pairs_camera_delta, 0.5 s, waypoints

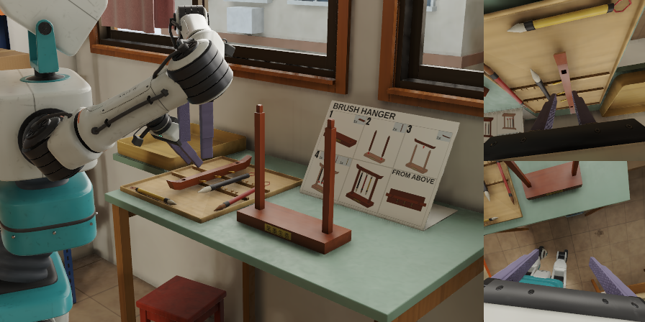R -100 -37 1353, 1 95 30, 40 28 -87, 128. L -149 -1 1927, 48 60 64, -68 -21 71, 39. Base. Camera 679, -1 -95 -30

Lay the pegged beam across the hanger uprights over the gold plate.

R: position x=+0 y=+0 z=+0 | L: position x=-3 y=+11 z=+14 rotation rx=+0.8 ry=-2.5 rz=-1.1 | base forward=+0 left=+0 turn_left=+0.0
